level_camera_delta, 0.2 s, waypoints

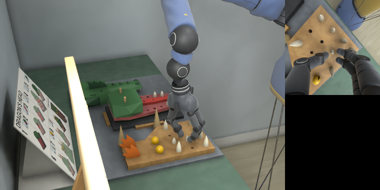R 135 743 1028, 13 99 -1, 83 -11 -54, 22, tips 0 -23 176, 15 22 178, -15 21 178. Base. Camera 809, -2 49 87, 100 3 0

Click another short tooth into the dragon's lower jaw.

R499508500499500500501t500501500i500501500m500500499 B500500500
